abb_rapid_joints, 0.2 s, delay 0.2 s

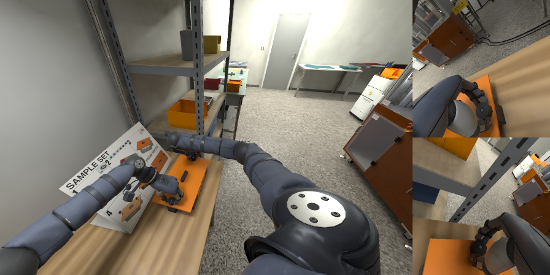R joints 61 39 -67 75 34 -104 114, 607 -374 72, 0 0 -100, 9 -100 0, 25, tips 16 27 124, 24 66 125, 6 67 125, -10 43 56, -22 42 51. L joints 71 -3 -87 59 108 -73 -76, 455 -149 73, -1 0 -100, 67 74 -1, 24, tips 14 -27 124, 24 -65 125, 5 -67 125, -10 -43 56, -22 -41 51. Torso joints 760. Base. Head -41 36. Camera 119 -57 637, 61 -52 -59, -65 -76 0
T_ROB_R: MoveAbsJ [61.2,39.3,-67.5,75.1,34.3,-103.5,113.5], vmax, fine, tool0;
T_ROB_R: g_MoveTo 24.7;
T_ROB_R: Set_thumb [15.5,27.1,124.1];
T_ROB_R: Set_index [23.5,66.3,125.4];
T_ROB_R: Set_middle [6.0,67.4,125.2];
T_ROB_R: Set_ring [-10.0,42.9,56.0];
T_ROB_R: Set_little [-21.8,41.9,51.1];
T_ROB_L: MoveAbsJ [71.1,-3.5,-86.8,59.2,108.2,-72.8,-76.5], vmax, fine, tool0;
T_ROB_L: g_MoveTo 24.3;
T_ROB_L: Set_thumb [13.9,-26.8,124.2];
T_ROB_L: Set_index [24.0,-65.3,124.6];
T_ROB_L: Set_middle [5.5,-66.8,124.8];
T_ROB_L: Set_ring [-9.8,-42.6,55.6];
T_ROB_L: Set_little [-21.7,-41.4,50.8];
Set_torso [760.2];
Set_base [0.0,0.0,0.0];
Set_head [-40.5,36.1];

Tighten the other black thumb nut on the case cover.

T_ROB_R: MoveAbsJ [60.7,41.5,-68.2,78.6,33.7,-100.1,109.0], vmax, fine, tool0;
T_ROB_R: g_MoveTo 24.8;
T_ROB_R: Set_thumb [15.7,26.0,124.1];
T_ROB_R: Set_index [23.1,67.3,125.4];
T_ROB_R: Set_middle [6.1,68.7,125.5];
T_ROB_R: Set_ring [-10.1,43.1,55.7];
T_ROB_R: Set_little [-21.2,41.1,51.3];
T_ROB_L: MoveAbsJ [71.1,-0.7,-87.4,64.9,105.4,-67.2,-67.3], vmax, fine, tool0;
T_ROB_L: g_MoveTo 23.9;
T_ROB_L: Set_thumb [13.8,-25.7,124.2];
T_ROB_L: Set_index [23.6,-66.7,124.8];
T_ROB_L: Set_middle [5.4,-67.9,124.9];
T_ROB_L: Set_ring [-10.0,-42.4,56.2];
T_ROB_L: Set_little [-21.0,-40.6,51.3];
